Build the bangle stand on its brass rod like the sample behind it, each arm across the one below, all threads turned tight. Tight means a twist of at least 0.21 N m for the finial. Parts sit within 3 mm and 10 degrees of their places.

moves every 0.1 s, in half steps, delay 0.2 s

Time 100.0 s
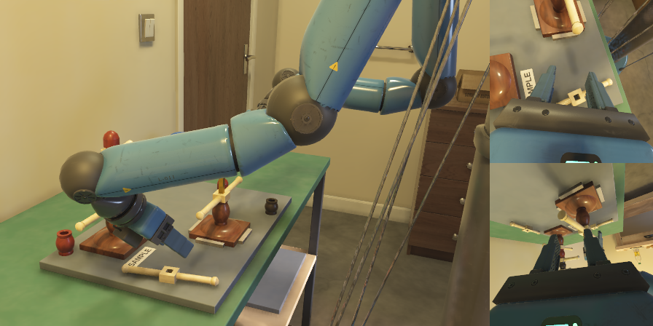C519 R500589493452570448573500432042e605544508 L473608435548573549571500430052e521539408

R528492563500538500500 L476492479490534514500
R530492565502536500500 L476492481492534516500
R530490565502534500500 L476492483492532516500
R527492553500526500500 L476490483492532516500
R519494536500516500500 L476490485494534518500
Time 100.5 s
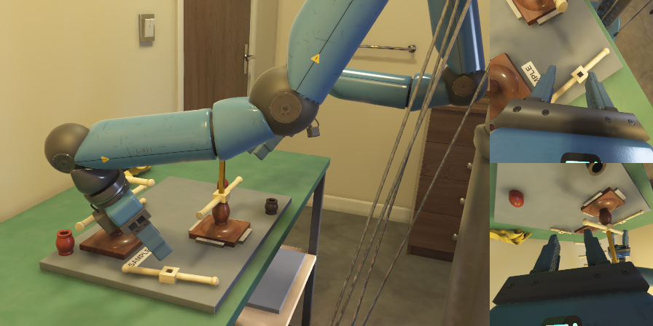C519 R507587510437571468546500411042e617540500 L466606429548584526546501411052e515536410

R510496518500508500500 L476490485494534518500
R502500506 L474490487494532516500
L474488489496532516500
L474488491498534518500
L474488493500534518500
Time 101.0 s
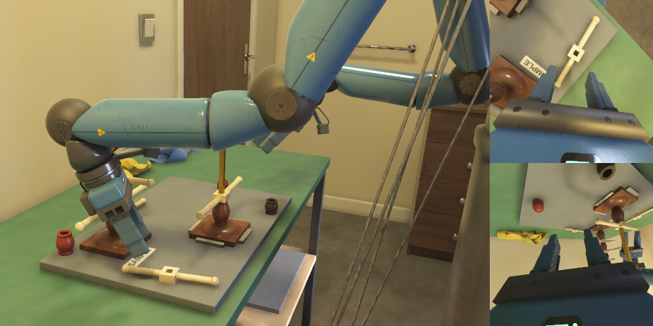C519 R511586517434570475535500406042e620538494 L459603425539592506516500401052e514536413

L476488493502532518500
L474488493502532518500
L474488495502534518500
L474486497504534518500
L474486499504532516500
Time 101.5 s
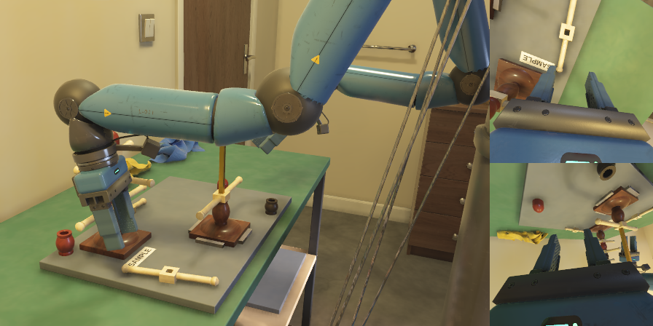C519 R511586517434570475535500407042e620538494 L452600423523597496484500401052e517537414

L474486501506532516500
L474486501508532516500
L476486501508532516500
L476486503508532516500
L476486505510534514500
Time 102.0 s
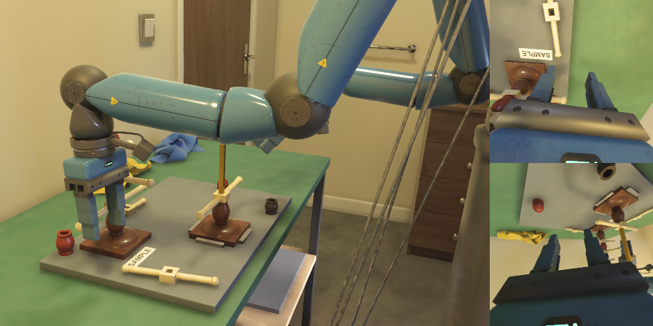C519 R511586517434570475536500407042e620538494 L445596423506600497454500411052e520538414

L474486507512534514500
L474484507512532514500
L476484507512532512500
L476484509514532512500
L476484511516534512500
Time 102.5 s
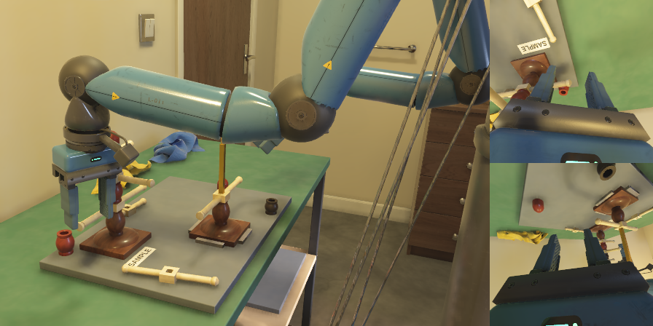C519 R511586517434570475536500407042e620538494 L438592425493600507429500430052e521539412

L478484511516534510500
L478484511514532508500
L478484511516532508500
L478482513516532506500
L478480513516532506500
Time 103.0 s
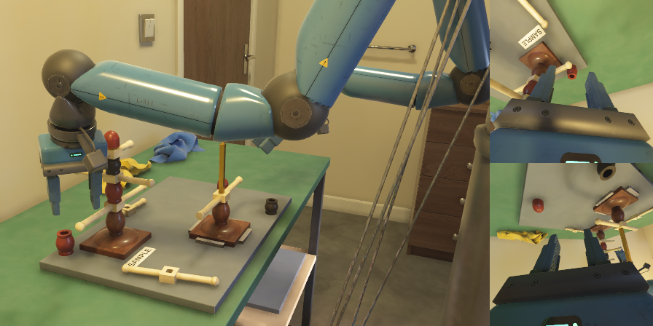C519 R511586517434570475536500407042e620538494 L432588428488597522412500453052e518538411

L478482513518534504500
L478482513518534504500
L478480513518532502500
L478478515518532500500
L476478515518532500500
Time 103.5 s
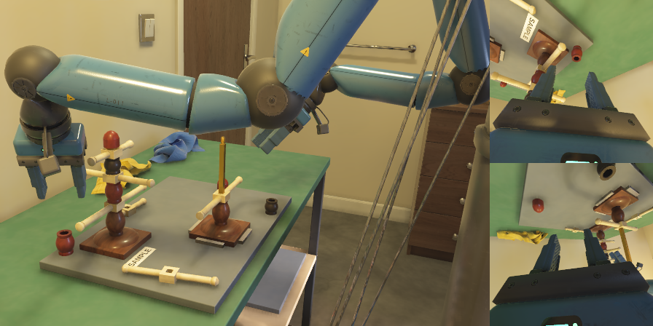C519 R511586517434570475535500407042e620538494 L425583432494590542401500486052e510534408

L476478515516532500500
L478478513516530500500
L486486510510518500500
hold
L502498500
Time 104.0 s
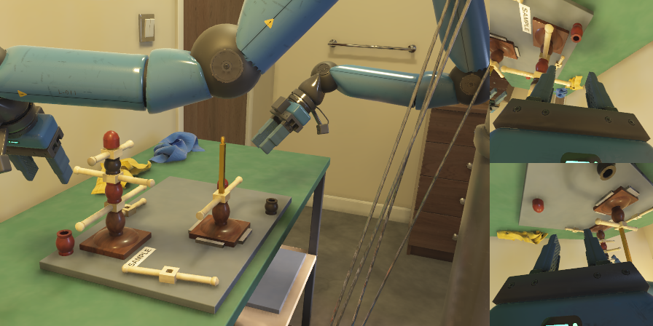C519 R511586517434571475535500407042e620538494 L419578436508583555401500514052e495523406

R502498500
hold
hold
L494496504502506498500
L492494506504510498500
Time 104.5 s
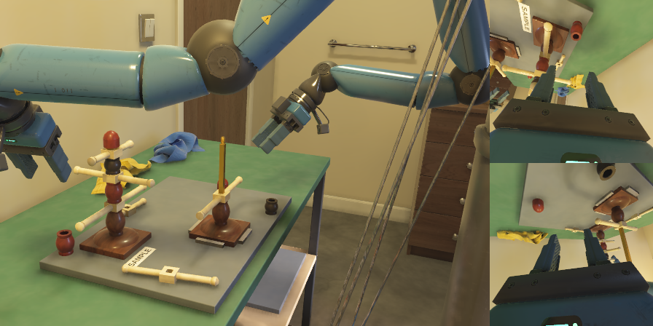C519 R511586517434570475536500407042e620538494 L419577436509582556401500516052e493522406

L494494504504506498500
L498498502502502500500
hold
L502498500
hold
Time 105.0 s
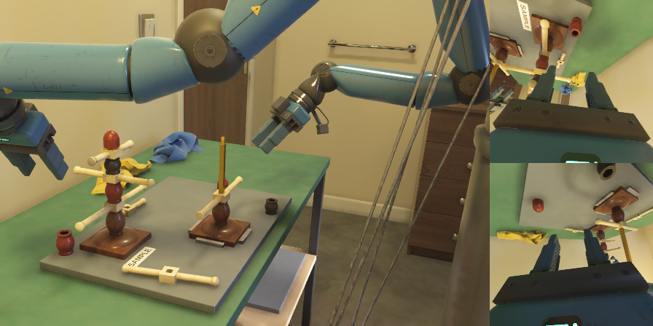C519 R511586517434571475535500407042e620538494 L417576437512581558402500521052e490518406

R500500500 L500500500
R500508500e500508502 L500508500e498508500
R500522500e500524502 L500522500e498522500
R500538500e500536502 L500538500e498536500
R500548500e500542502 L500548500e498538500
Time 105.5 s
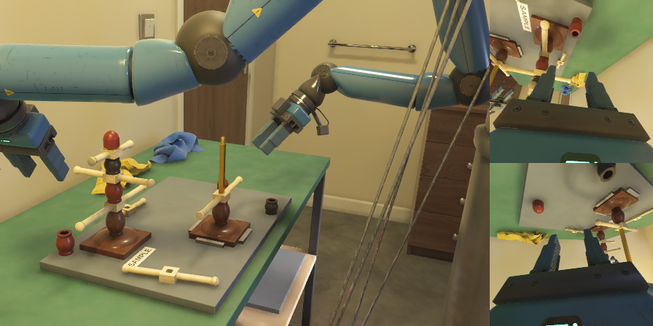C519 R511587517434571475535500407042e620539494 L418577437512581557402500521052e490519406

R500550500e500540502 L500550500e498538500
R500544500e500540500 L500544500e498538500
R500536500e500540500 L500536500e500540500
R500536500e500540500 L500536500e500540500
R500538500e500540500 L500538500e500540500
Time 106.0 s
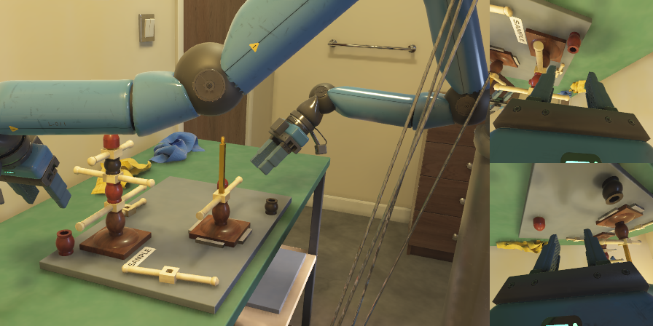C519 R511600517434571475536500407042e620549494 L417590437512581557402500521052e489529406

R500538500e500540500 L500538500e500540500
R500532500e502540500 L500534500e500540500
R500522500e502536500 L502522500e502538500
hold
R502500500
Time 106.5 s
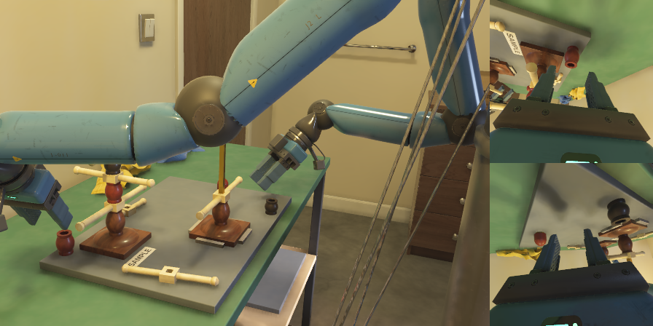C519 R511609517434570475535500406042e620560494 L417600437512581557402500521052e489540406

hold
hold
hold
L500508504
L502518512
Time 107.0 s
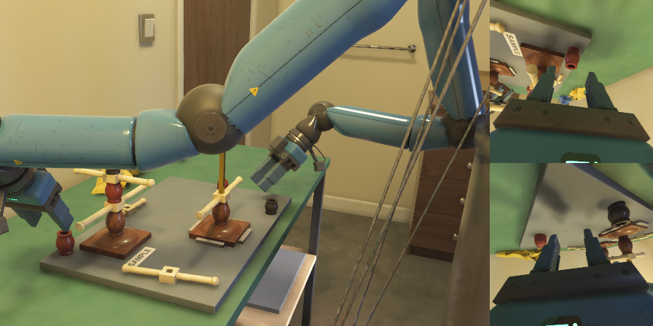C519 R511610517434570475535500407042e620563494 L418600437512581557402500521052e490543406

L505534524
L507544532
L507546532
L507540528
L506528520
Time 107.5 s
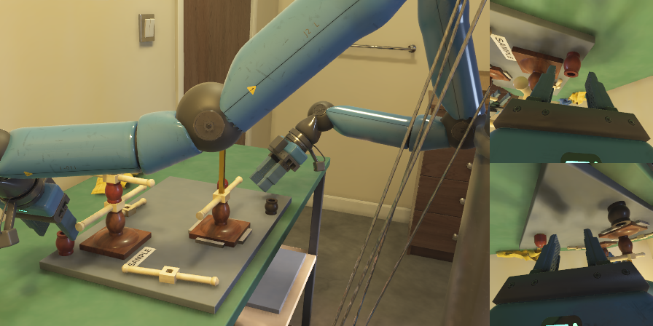C519 R511610517434571475535500407042e620563494 L419607441512581558402500521052e490543408

R500500500 L504518512500500500460
L502508506500500500460
L502504502500500500460
hold
L500500500
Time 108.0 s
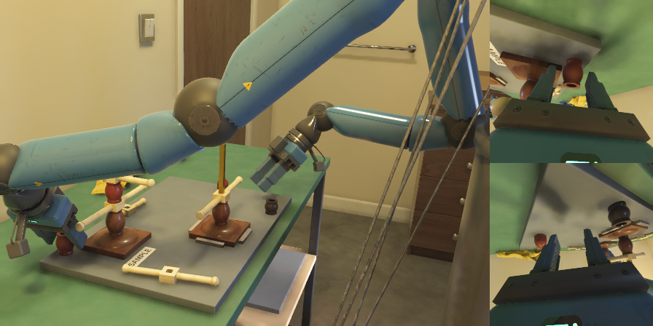C519 R511610517434571475536500407042e620563494 L420614447512581558402500521052e488542411

L500500500500500500463
hold
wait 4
L500484496500498500500
L498466490500496500500
L500444482500488500500
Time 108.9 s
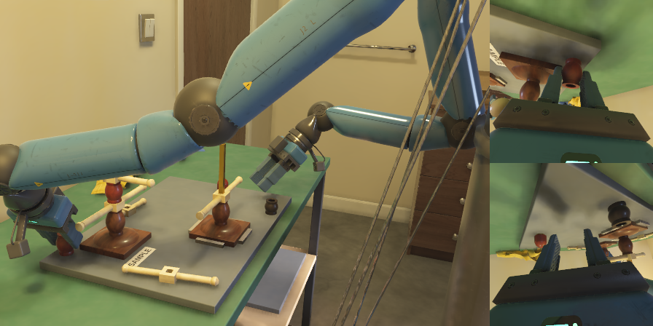C519 R511610517434570475535500407042e620563494 L420614447512581558402500521033e488541411

L505424472500478500500
L515418462500472500500
L523416457502468498500
L531422459502464498500
L537430461500464500500
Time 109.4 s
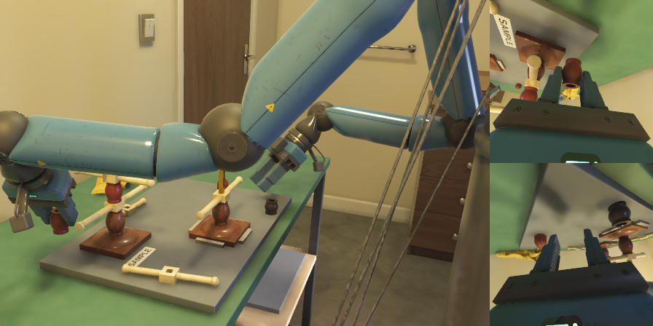C519 R511610517434571475536500407042e620563494 L421598440503581558400499506033e499551408

L547438471500466500500
L554444481502466498500
L560452497502464498500
L562460509500464500500
L562466521500466500500
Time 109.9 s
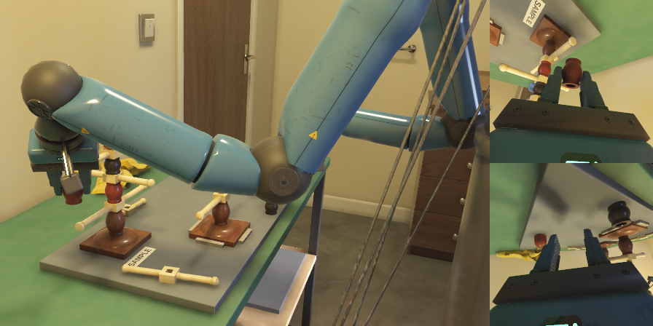C519 R511610517434571475536500407042e620563494 L432580431484581556404500472033e516561405

L561470529502466500500
L559474535502466500500
L557476539500466498500
L555478543500466498500
L553480545500464500500
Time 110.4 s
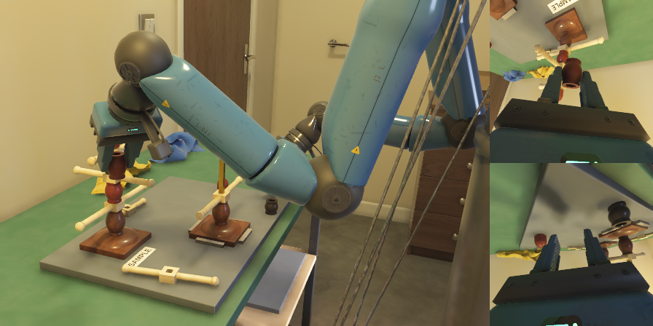C519 R511610517434571475536500407042e620563494 L449570437465581548419500442033e536567409

L553478547500464500500
L555476549500466500500
L555476551502466500500
L555476553502466500500
L557476557500466500500
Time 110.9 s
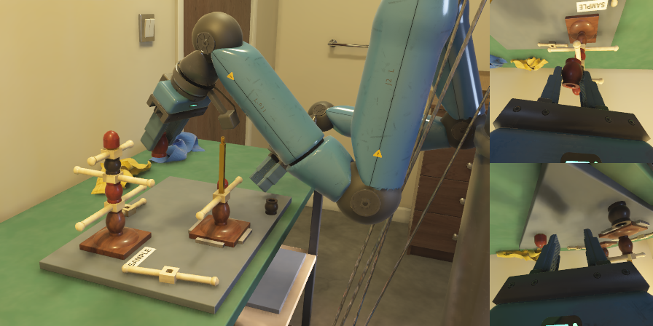C519 R511610517434571475535500407042e620563494 L462565448453581535440499420033e549569410

L561478561500466500500
L565484562500466498500
L567494558502470498500
L555504541502480500500
L537508523500488500500
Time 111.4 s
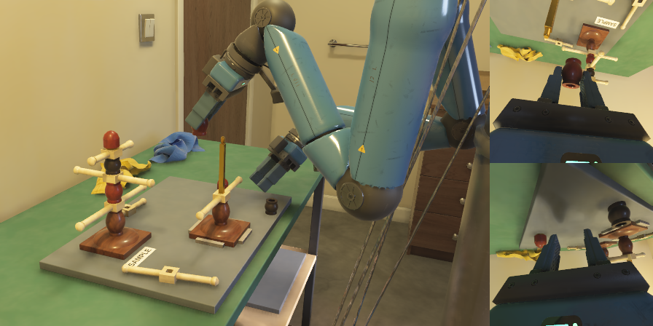C519 R511610517434571475535500407042e620563494 L480558465443581516473500404033e549569414

L520508508
L506502502500498498500
hold
L498500500
hold
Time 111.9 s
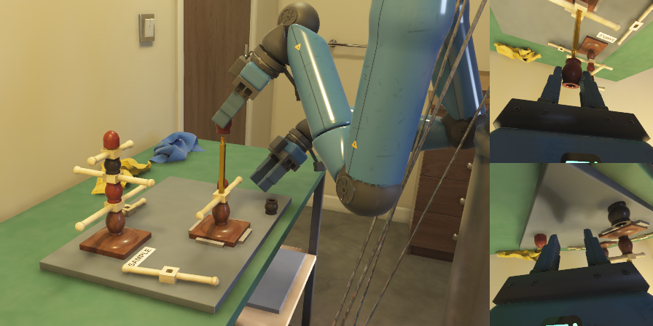C519 R511610517434570475536500407042e620563494 L489559471442581510484500401033e550569416

L500508500
L500518500
L500524500
L500526500
L500528500
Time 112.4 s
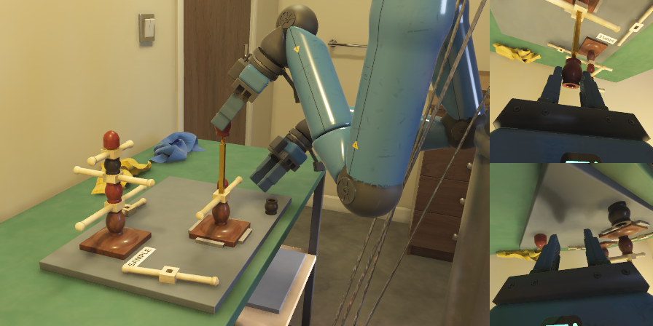C519 R511610517434570475536500407042e620563494 L489561471442581509484500401033e550569415

L500532500
L500552500
L500572500
L500584500
L500586500
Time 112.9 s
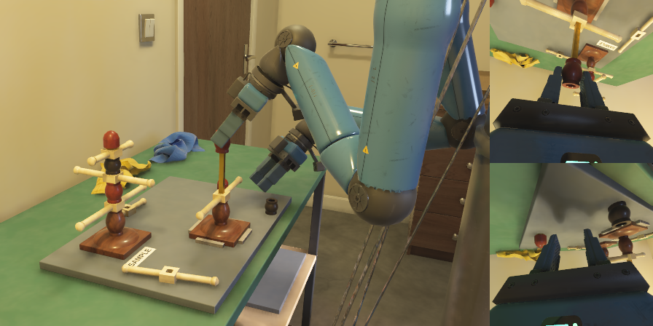C519 R511610517434570475536500407042e620563494 L489571472442581509484500401033e554569408

L502568500
L502544500500500500515
L500520500
L500506500
hold
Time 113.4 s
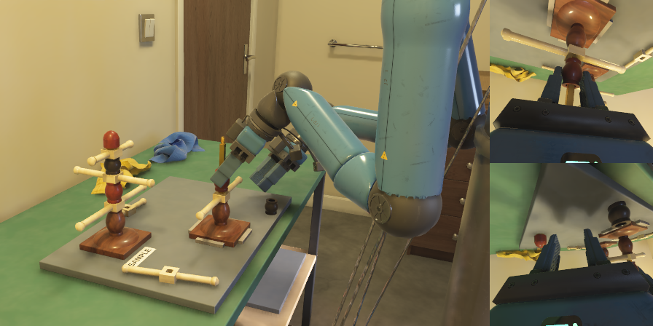C519 R511610517434571475536500407042e620563494 L489591472442581509484500401033e559569400

hold
hold
L508488496
L518478492
L524474485
L527474477
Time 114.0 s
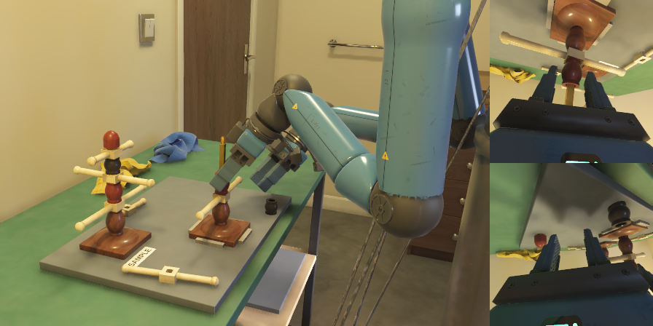C519 R511610517434571475536500407042e620563494 L490591471442581509484500401048e559569399

L523480463500502500500
L515490448
L500504434
L482518424500500500497
L470526415
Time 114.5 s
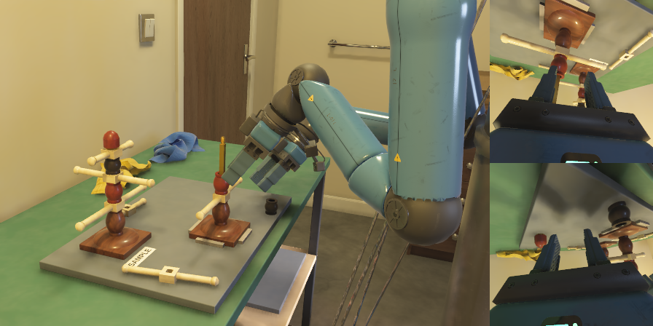C519 R511610517434570475536500407042e620563494 L495585464442581510483500401048e563567391

L464532413500502502500
L462534413
L464534411
L466538415
L468542425
